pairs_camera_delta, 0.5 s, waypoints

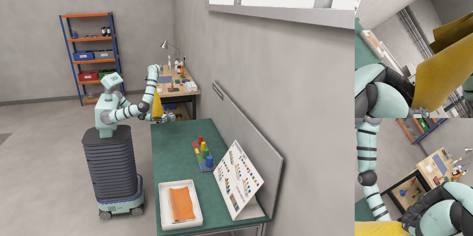R -185 -245 1921, 14 87 47, -24 -43 87, 0, tips 14 38 102, 19 44 105, 3 45 105. L -179 13 2116, -90 -4 -43, -38 -40 83, 6, tips 13 -29 104, 18 -49 105, 3 -47 106. Base. Camera 1131, -4 -89 -45

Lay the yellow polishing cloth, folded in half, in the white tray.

R: position x=+0 y=+0 z=+0 thumb thumb_x=+0 thumb_y=+9 thumb_z=-4 index index_x=-1 index_y=-9 index_z=-4 middle middle_x=+1 middle_y=-5 middle_z=-2 | L: position x=+0 y=+0 z=+0 grip=-6 thumb thumb_x=+0 thumb_y=-8 thumb_z=+0 index index_x=+0 index_y=+10 index_z=-1 middle middle_x=+0 middle_y=+9 middle_z=-1 | base forward=+0 left=+0 turn_left=+0.0
